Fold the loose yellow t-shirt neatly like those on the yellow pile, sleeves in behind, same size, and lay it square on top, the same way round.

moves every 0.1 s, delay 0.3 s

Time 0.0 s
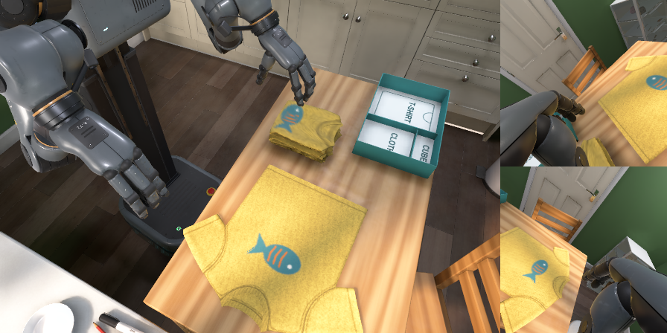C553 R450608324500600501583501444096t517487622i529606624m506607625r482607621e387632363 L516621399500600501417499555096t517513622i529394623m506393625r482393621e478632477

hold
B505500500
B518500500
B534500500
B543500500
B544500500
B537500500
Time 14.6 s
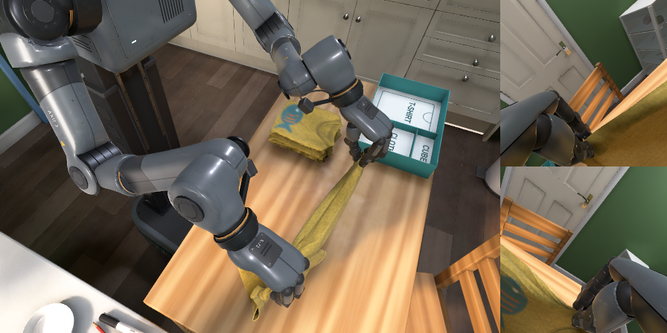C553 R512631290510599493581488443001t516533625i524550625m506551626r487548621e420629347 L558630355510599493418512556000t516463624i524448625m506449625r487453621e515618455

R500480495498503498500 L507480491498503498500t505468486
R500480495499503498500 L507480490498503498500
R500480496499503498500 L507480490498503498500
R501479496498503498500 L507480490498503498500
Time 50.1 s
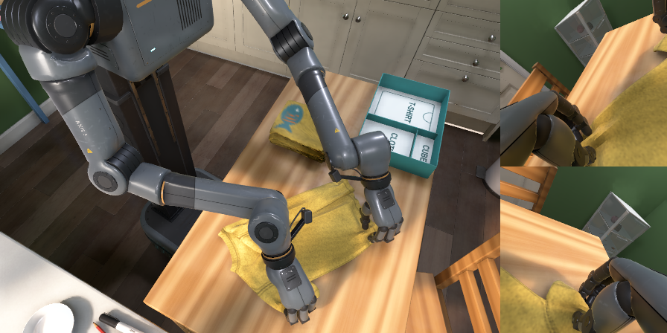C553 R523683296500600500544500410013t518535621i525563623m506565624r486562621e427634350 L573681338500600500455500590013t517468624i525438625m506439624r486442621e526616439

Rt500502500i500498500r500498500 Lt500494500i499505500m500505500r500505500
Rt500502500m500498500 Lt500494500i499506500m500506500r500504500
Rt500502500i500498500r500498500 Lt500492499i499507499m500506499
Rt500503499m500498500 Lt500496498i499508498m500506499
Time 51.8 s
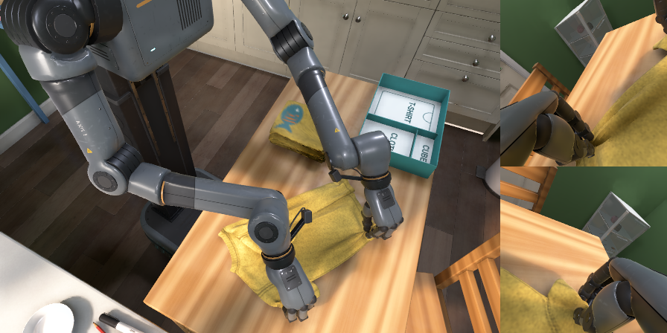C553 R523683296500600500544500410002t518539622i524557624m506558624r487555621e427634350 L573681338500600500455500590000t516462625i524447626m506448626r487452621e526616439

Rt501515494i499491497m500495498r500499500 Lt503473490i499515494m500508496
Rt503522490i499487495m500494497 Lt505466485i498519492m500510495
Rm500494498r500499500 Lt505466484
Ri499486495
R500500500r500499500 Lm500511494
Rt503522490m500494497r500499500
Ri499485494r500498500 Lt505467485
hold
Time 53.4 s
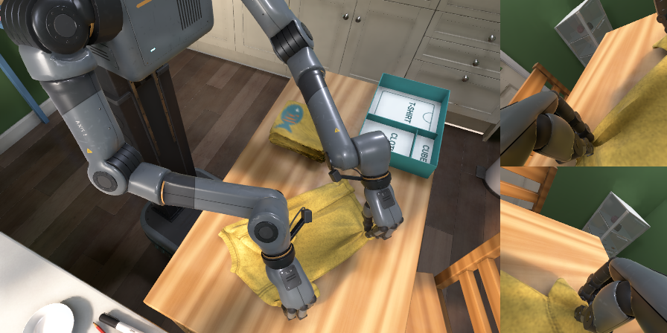C553 R522682296500600500544500410000t517542622i524556624m506555623r487551621e427635350 L573681338500600500455500590000t516460625i524448625m506447626r487452621e526616439

R496475507 L500483502
R495473510 L500482502e508496507
R494473511 L499482502
R494473511e497500499 L499481502
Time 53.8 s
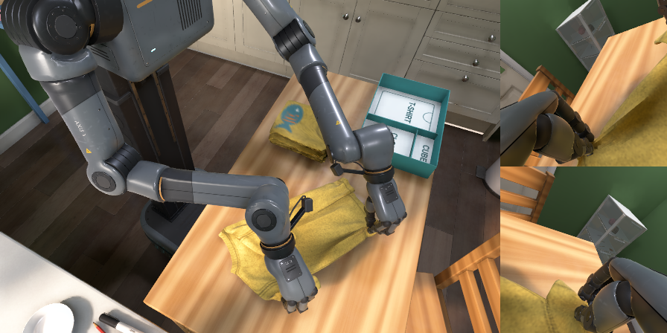C553 R522672298500600500544500410000t517542622i524557624m506555623r487551621e426635350 L573675338500600500455500590000t516460624i524448625m506447626r487452621e527616441

R494472511 L500481502
R494473511 L499482501
R495473511 L499482502
R495473511 L500481502
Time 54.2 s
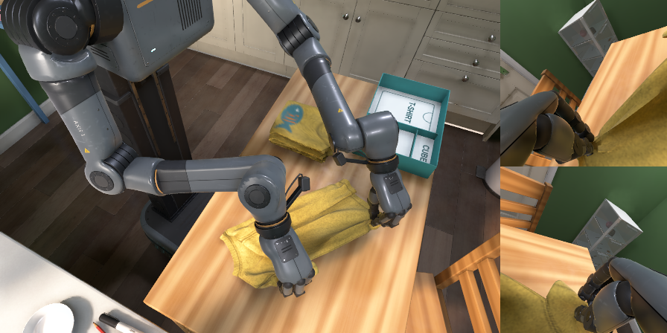C553 R519660302500600500544500410000t517542622i524557624m506555623r487551621e425635351 L573667339500600500455500590000t516460624i524448625m506447626r487452621e530614445

R495473512 L499481502
R495474511 L499483502
R496484506 L500490502
hold
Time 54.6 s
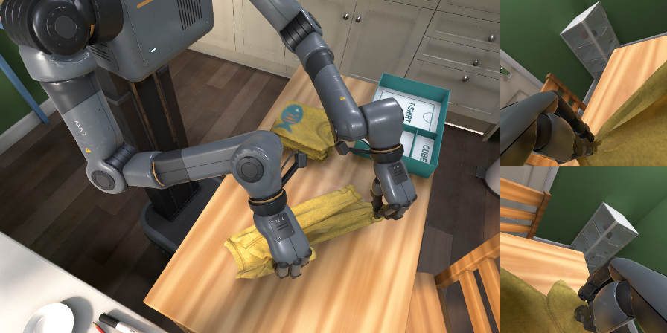C553 R517648307500600500544500410000t517542622i524557624m506555623r487551621e425635352 L572659340500600500455500590000t516460624i524448625m506447626r487452621e532613446

hold
hold
hold
R500500501 L499500500
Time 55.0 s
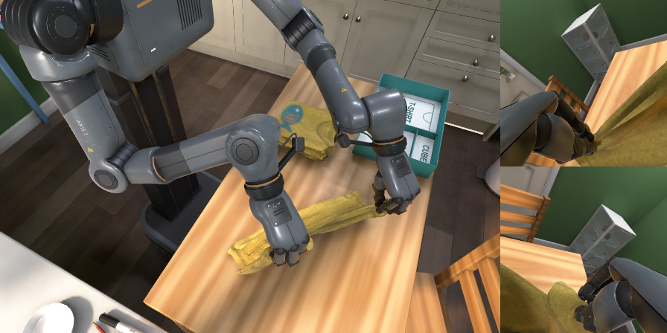C553 R516643309500600500545500410000t517542622i524557624m506555623r487551621e427635352 L572655340500600500455500590000t516460624i524448625m506447626r487452621e533612447

hold
hold
hold
hold
hold
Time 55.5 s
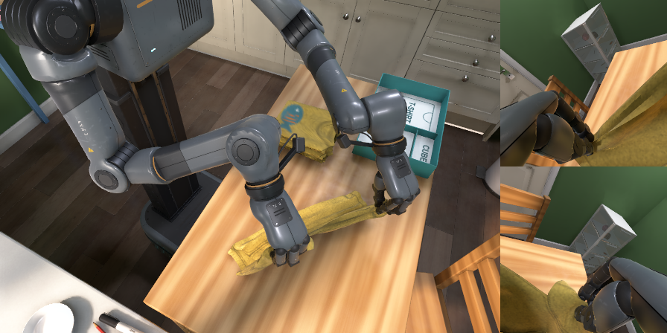C553 R516643310500600500545500410000t517542622i524557624m506555623r487551621e427635352 L572655340500600500456500590000t516460624i524448625m506447626r487452621e533612447

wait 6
R504486497497498498500 L502487501497498499500
R508472494495496497500 L504474502495495497500
R509467494494495497500t503522490 L505470502495494496500
R509468494494494496500 L505470502494495496500
R509468493494494496500m500494498e507493485 L505471502494495497500
R509469492494495496500 L504471501495495497500
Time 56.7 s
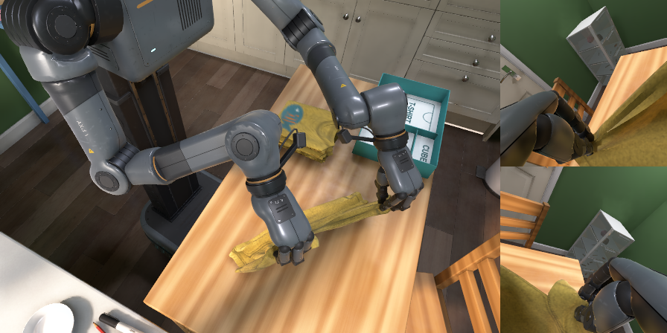C553 R518637308502600496547496412000t517542622i524557624m506555623r487551621e429634350 L573650340502600496452504588000t516460624i524448625m506447626r487452621e533613449

R509468493494495496500 L505470501494494496500
R509468493494494496500t503523489m500493497 L505471502494494496500
R509468493494494497500i499484493r500499500 L504471502495495497500
R510469493494495497500 L505471501495495496500
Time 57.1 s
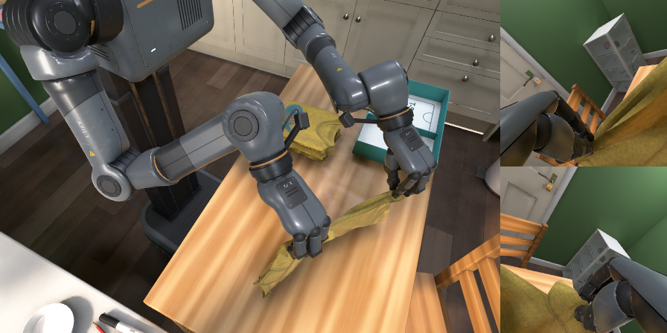C553 R522623305509599488554485417000t517542622i524557624m506555624r487551621e433631344 L575637341508599488446515583000t516460624i524448625m506447626r487452621e533613451

R514473491495494496500 L506474500495494496500e503496500
R518478489496493495500 L507478500496493496500
R520480489496492495500 L508480500496492496500
R520480489496492496500 L507480499496492496500
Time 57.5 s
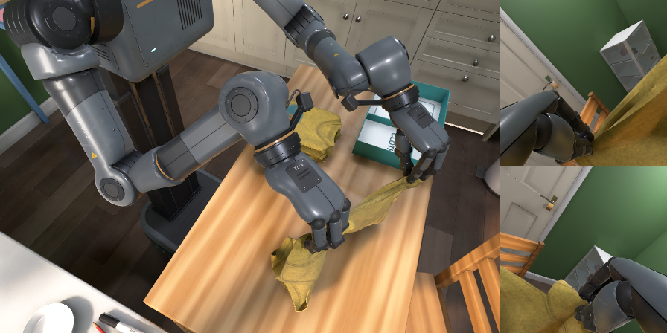C553 R527609302515597480560475424000t517542622i524557624m506555624r487551621e438627339 L577624341516597481441525577000t516460624i524448625m506447626r487452621e534612452

R520479489496493496500 L507479499497493496500
R520479489497493495500 L508479499497493496500
R520479489497492495500 L508480500496492495500
R520480489496492495500 L507480500496492495500
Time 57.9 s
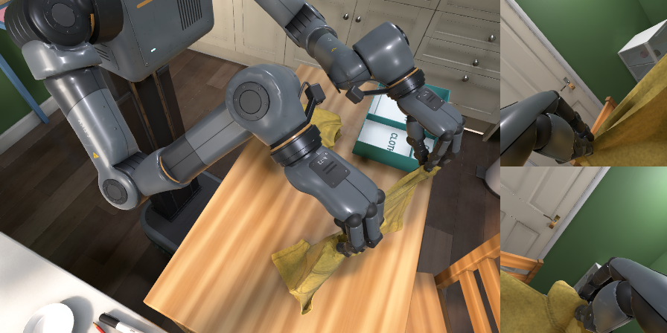C553 R536599297524594477566467433000t517542622i524557624m506555624r487550621e442623335 L581614341524594477434533567000t516460624i524448625m506447626r487452621e535611451

R520480489496493495500 L507480499497493496500
R519480489496493495500 L508480499497493496500
R520479489496493495500 L508480499497493496500
R520479488496492496500 L507479499496493496500
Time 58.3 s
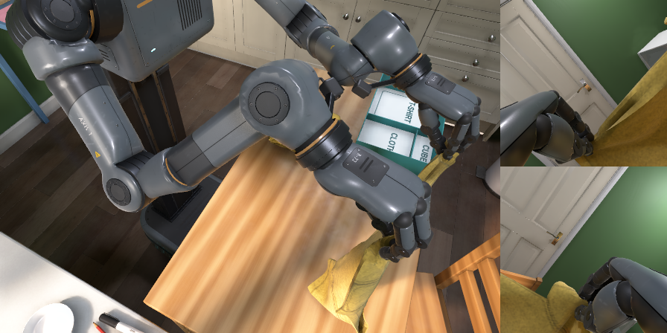C553 R545590292533591475571459442000t517542622i524557624m506555624r487550621e447617331 L584605340533591475429541557000t516460624i524448625m506447626r487452621e535610447

R520479488496492496500 L507480500496492495500e504492493
R518481489496493495500 L507481500497493495500
R511488494 L505488500498496497500
hold
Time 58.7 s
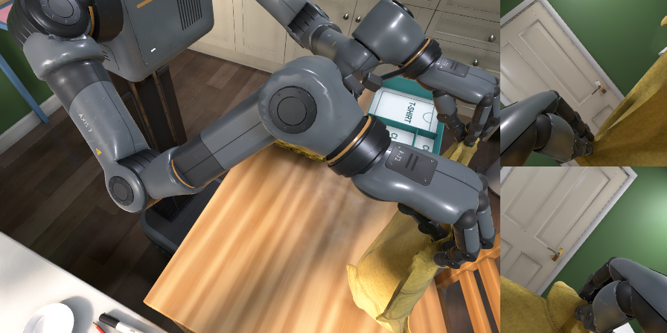C553 R554581287541588475574452453000t517542622i524557624m506555624r487550621e452611327 L588596340541587474426548547000t516460624i524448625m506447626r487452621e536607444

hold
hold
R500500500
hold
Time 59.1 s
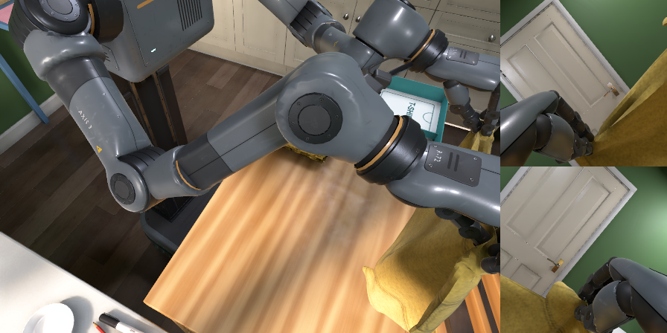C553 R560576284546585474574447459000t517542622i524557624m506555624r487550621e455607325 L591591340547585474426553541000t516460624i524448625m506447626r487452621e537605442

L500500500
hold
hold
hold
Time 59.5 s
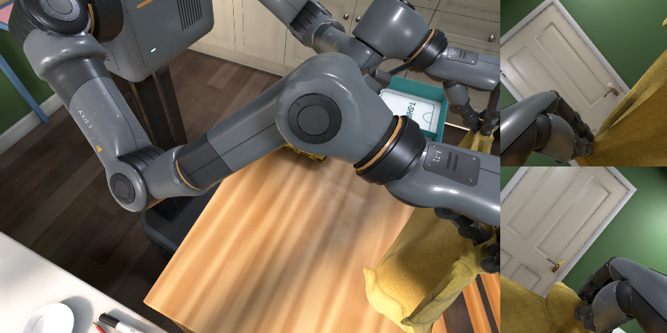C553 R560576284546585474574447459000t517542622i524557624m506555624r487550621e455607325 L590591340547585474426553541000t516460624i524448625m506447626r487452621e537605442

hold
hold
hold
hold
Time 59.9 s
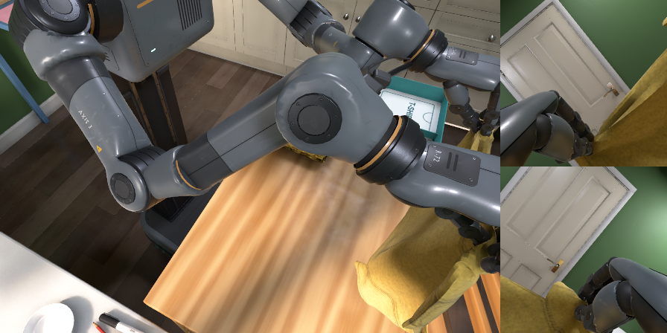C553 R560576284546585474574447459000t517542622i524557624m506555624r487550621e455607325 L591591340547585474426553541000t516460624i524448625m506447626r487452621e537605442

hold
hold
hold
hold
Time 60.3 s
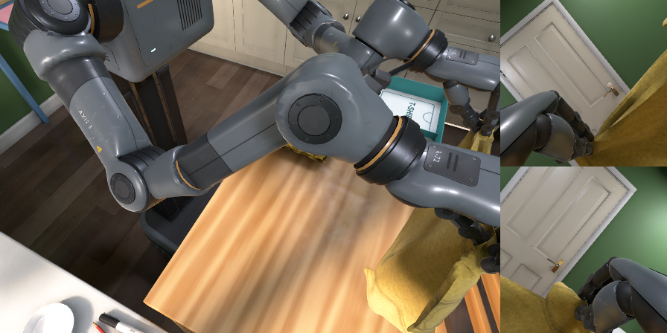C553 R560576284546585474574447459000t517542622i524557624m506555624r487550621e455607325 L591591340547585474426553541000t516460624i524448625m506447626r487452621e537605442

hold
hold
hold
hold
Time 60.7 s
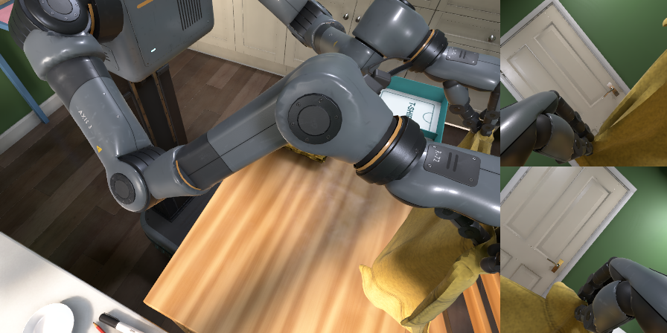C553 R560576284546585474574447459000t517542622i524557624m506555624r487550621e455607325 L591591340547585474426553541000t516460624i524448625m506447626r487452621e537605442

hold
hold
hold
hold
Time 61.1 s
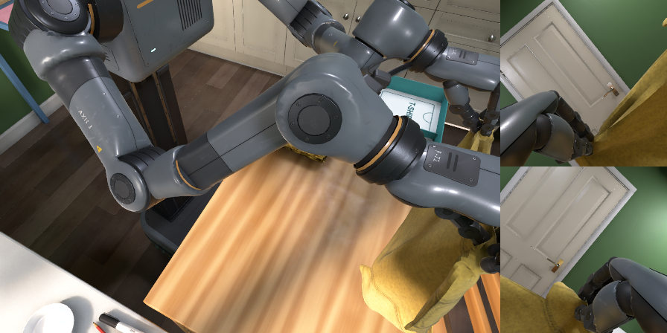C553 R560576284546585474574447459000t517542622i524557624m506555624r487550621e455607325 L591591340547585474426553541000t516460624i524448625m506447626r487452621e537605442

hold
hold
hold
hold
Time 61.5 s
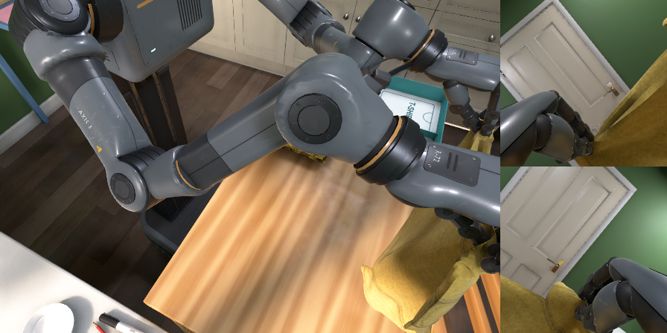C553 R560576284546585474574447459000t517542622i524557624m506555624r487550621e455607325 L591591340547585474426553541000t516460624i524448625m506447626r487452621e537605442

R490510506501499501500 L490509506501500502500
R480520511501499502500e480517502 L481519511
R476523513501500502500 L476523513501500502500
R476522514502500503500 L476522513502499503500
R477523514502500503500 L477523513502499503500
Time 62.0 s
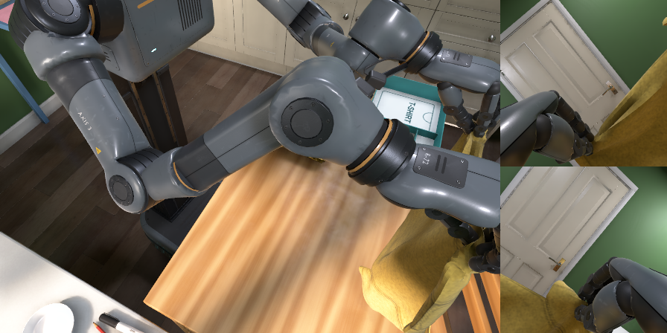C553 R557579285545586475575448459000t517542622i524557624m506555624r487550621e453609325 L588594341545586475425552541000t516460624i524448625m506447626r487452621e536606443

R478524513502500503500 L478525513502500503500
R476528513502500503500 L476528514502500503500
R473531515501500503500 L473531515501500503500e488516520
R472532516501500503500 L472532516501500502500
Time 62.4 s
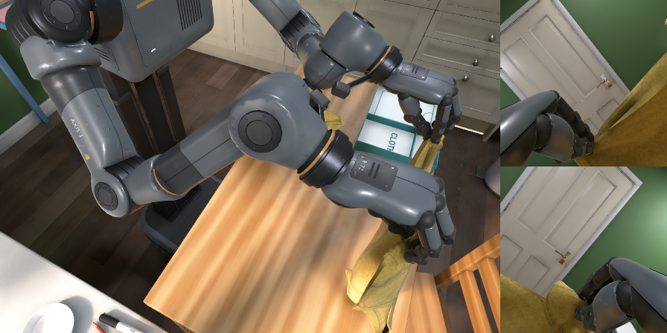C553 R546589291542588477577452458000t517542622i524557624m506555624r487550621e444617328 L577604347542588477423548542000t516460624i524448625m506447626r487452621e532614448

R472531516502500502500 L472532516502500502500
R473532515502500502500 L473533515502500503500
R473533514502500503500 L473533515502500503500
R473533515502500503500 L473533515502500502500
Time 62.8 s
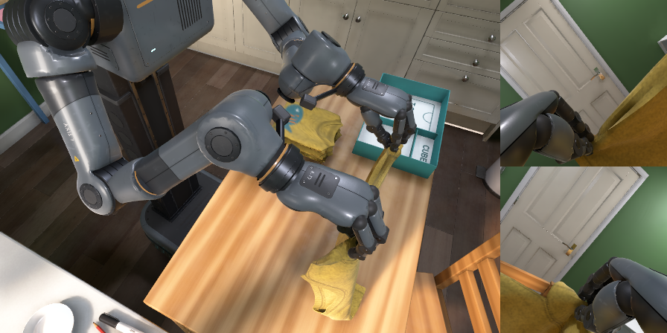C553 R535603297539590478579455457000t517542622i524557624m506555624r487550621e431626334 L565618354539589478421545543000t516460624i524448625m506447626r487452621e526621457

R473532516501500503500 L473532515501500502500e485509520
R473532515501500503500 L473532516501500503500e486508520
R473532515502500503500 L473532516502500503500e485508519
R475531515 L474532514502500502500e484507517
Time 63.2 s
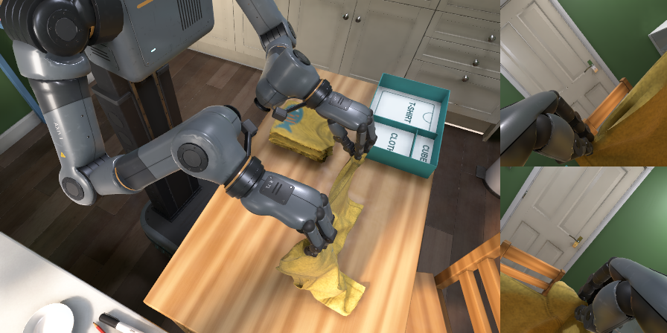C553 R522618304536591480580459456000t517542622i524557624m506555624r487550621e416633343 L553632360536591481420541544000t516460624i524448625m506447626r487452621e518628465

R476529513501500502500 L475529513501500502500e485505516
R477529512501500502500 L476529513501500502500e486505516
R477528513501500502500 L477529513501500502500e486504515
R477529513502500502500 L477530513502500502500e486503514
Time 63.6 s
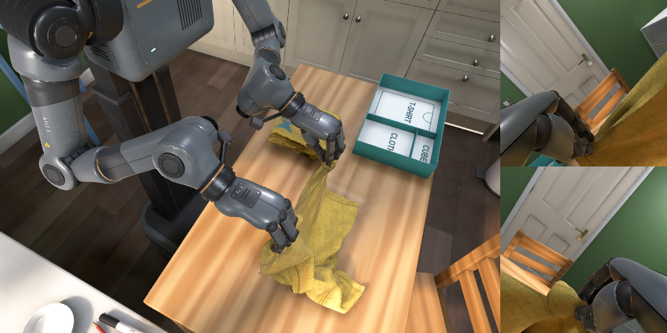C553 R511632311533593482581463455000t517542622i524557624m506555624r487550621e400635354 L541646367533593482418537545000t516459624i524448625m506447626r487452621e511631473

R477528513 L476529513502500502500e487502514
R477528513501500501500 L476529513501500502500e487502514
R477529513501500502500 L477529513501500502500e487502513
R477529513501500502500 L477529513501500502500e488502512
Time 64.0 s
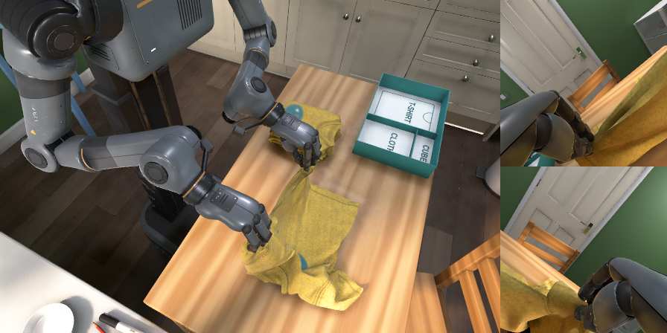C553 R500644316530594483582466455000t517542622i524557624m506555624r487550621e387633364 L531659372530594484417534545000t516459624i524448625m506447626r487452621e505633480

R477529512501500502500 L478528513501500502500e489501511
R479526512501500502500 L484519509
R481523511501500502500 L492509504501500502500
R482523510 L496505502
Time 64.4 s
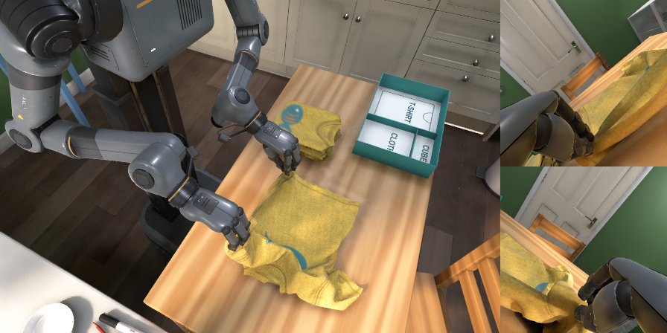C553 R490657322528595485583468454000t517542622i524557624m506555624r487550621e376628375 L520672378527595485417531545000t516459624i524448625m506447626r487452621e499633485

R483523510501500501500 L496505503501500502500
R482522510501500502500 L495505503
R482522510501500502500 L495504503501500501500
R482522510 L496504502501500501500
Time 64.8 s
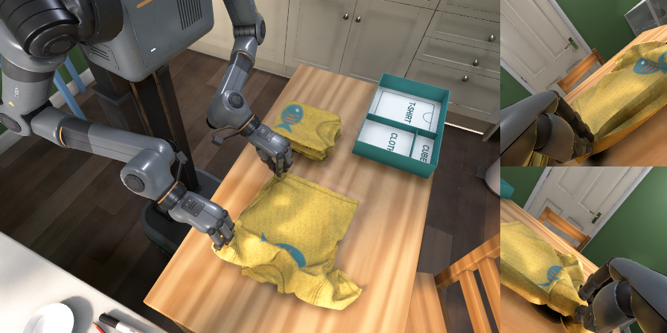C553 R481668327526596486584471454000t517542622i524557624m506555624r487550621e369623383 L517676380525596486416529546000t516459624i524448625m506447626r487452621e497634487

R483521510501500501500 L496504502501500502500
R489513506 L497503502
L499501501
hold
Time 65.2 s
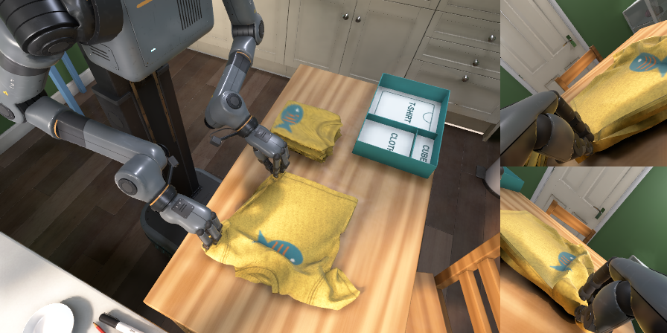C553 R473677331524596487584473454000t517542622i524557624m506555624r487550621e366619389 L515678381523596487415527546000t516459624i524448625m506447626r487452621e495634488

hold
R500500500
hold
Rt503519492i499486495m500495498r500502500 L500500500t505472487i499515493m500509495r500498500
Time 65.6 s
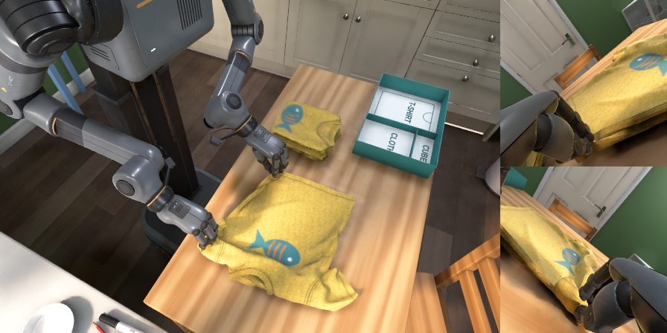C553 R471679332523596487585474454000t517542622i524557624m506555624r487550621e364617391 L514679382522597487415526546000t516459624i524448625m506447626r487452621e495634488

Rt501504497i500497498m500504499r499508501 Lt503489495i500502498m500499498r499490501
Rt500487501i501510500m500512500r498518501 Lt501510499i501488499m500491498r499485500
Rt500481502i501514500m500515501r499515500 Lt501518500i501485500m500486499r499484500
Rt500479502i501515500m500513501r499509499 Lt501521500i502484500m500484500r499490499
Rt500489501i501508500r499506499 Lt500512500i501491500m500491500r499491500
Ri500502500m500502500 Lt500504500
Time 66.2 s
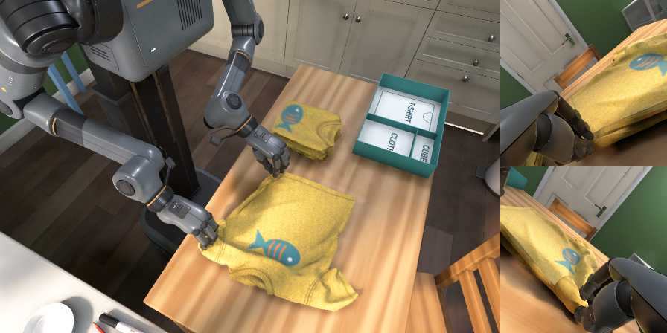C553 R471680332523596487585474454002t517540621i525558624m506559623r486559622e364617391 L514679381522597487415526546000t516459623i524444625m506443625r487444622e495634488

Lt500499500
Rt500501500 Lt500499500
hold
hold
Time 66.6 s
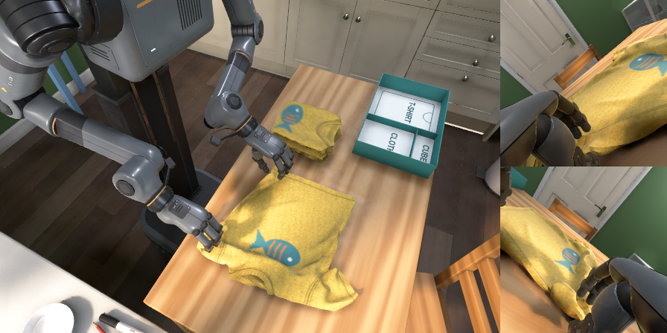C553 R471679332523596487585474454034t517522623i526572624m506571624r485570621e364617391 L514679381522597487415526546031t517478623i526430625m506430624r485431621e495634488

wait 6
R499492501500500501500 L499493501
R497485502 L497486502
R496482502501500501500 L497483502501500501500
R497482500501500502500 L498483502
R505483493502500504500 L502483500502500503500e504500497
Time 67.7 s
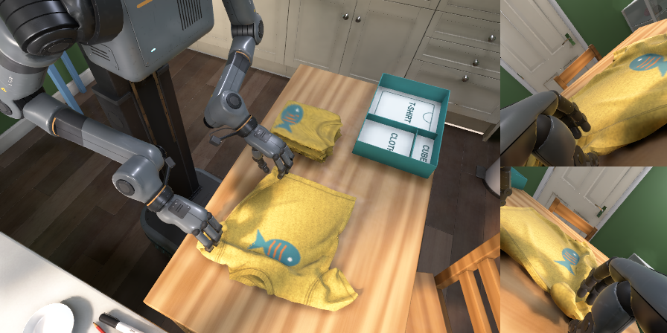C553 R471678332522597487585474454032t517523623i526571624m506571624r485571621e364617391 L514678382522597488415526546030t517477623i526430625m506430624r485430621e495634488

R513484485504500506500 L506484498503500506500
R517484481504499507500 L509484497504500507500
R516484481504499507500 L508484497504500507500
R515484482504500507500 L508484497504500507500
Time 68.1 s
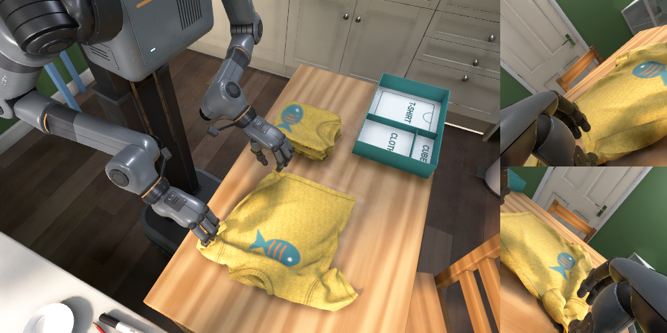C553 R470670332519598489585478453032t517523623i526571624m506571624r485571621e362616387 L513670383520597489414523547030t517477623i526430625m506430624r485430621e495634488

R516484483504500507500 L508484498504500507500
R516484482504500507500 L508484499504500507500
R515486482503500507500 L507485498504500506500
R509491489 L505491498502500504500
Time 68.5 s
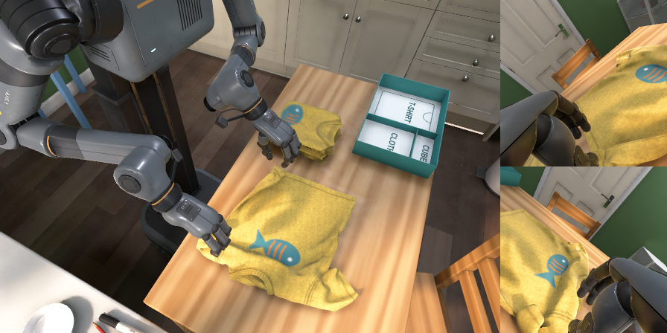C553 R477664324509599495587490452032t517523623i526571624m506571624r485571621e369623370 L516663381509599495413510548030t517477623i526430625m506430624r485430621e497634485

R503496497
R500499501500500500500
hold
R500501500t500502500i500499500m500498500r500498500 L502501500t500499500i500501500m500501500r500501500
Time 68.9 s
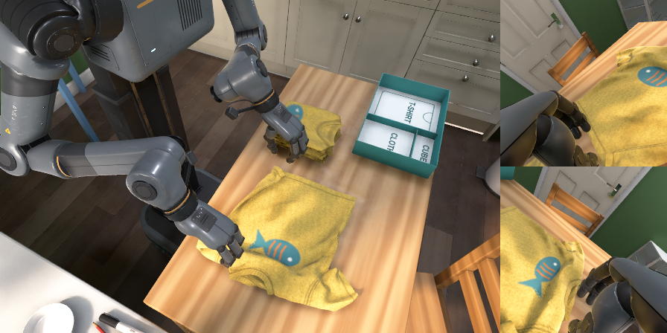C553 R483658317500600500588500452032t517523623i526571624m506571624r485571621e378627357 L519658381500600500412500548030t517477623i526430625m506430624r485430621e498635480

R502505497t500505500i500496500m500496500r500496500 L511505495t500496499i500502499
R504509495499500501500m500496500 L521510489t500499500i500501500e511498492
R506512493497500501500t500504500i500496500m500496500r500496500 L529514485t500497500i500501500e514497488
R507514492497500501500t500504500i500496500m500496500r500496500 L534516483t500495499i500503500m500501500e514496487
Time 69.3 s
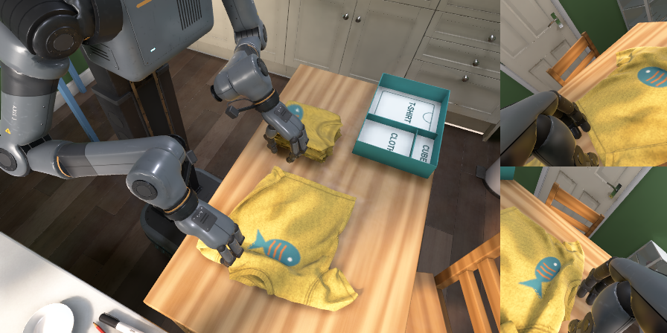C553 R483658317500600500588500452032t517523623i526571624m506571624r485571621e378627357 L519658381500600499412500548030t517477623i526430625m506430624r485430621e498635480

R507516491497500502500i500496500m500496500r500496500 L537518481500500500500t500501500i500500501e515496485
R507517491497500502500t500504500i500496500m500496500r500496500 L538518481i500499500
R507516492497500501500t499504500i500496500m500496500r500496500 L537518481
R506514492497500501500i500496500m500496500r500496500 L535517482m500499501
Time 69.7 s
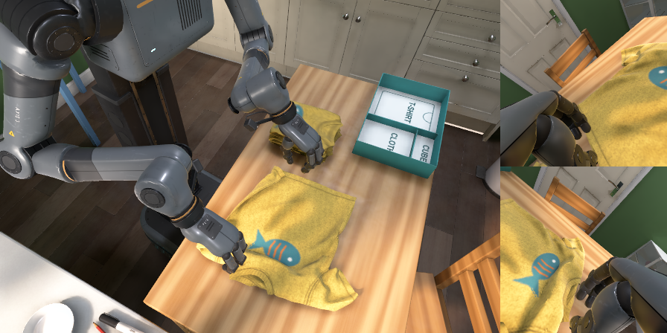C553 R485663314498600497588500452021t517528623i525566624m506565624r486566621e381628356 L530663375500600500412500548025t517473623i525432624m506431624r485430621e503634476

R505513493498500501500t500504500i500496500m500496500r500496500 L531514484
R505510495498500501500t500504500i500496500m500496500r500496500 L524511487
R503506497t500502500i500499500m500499500 L514506493
Rt501509497i500495498m500498499
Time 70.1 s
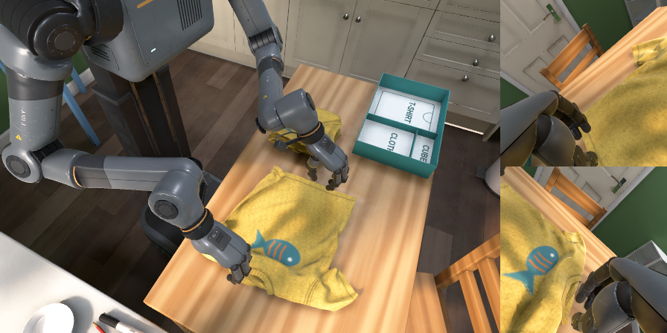C553 R488670310496600493588500452012t517533623i525561624m506560624r486561621e384629354 L547671367500600501412499548028t517475623i526431624m506431624r485430621e509632468

Rt500501500i500499500m500499500
Rt501506498i500497499m500498499 L499500501
Rt501509497i500495499m500497499
Rt500498501i500500501m500500501
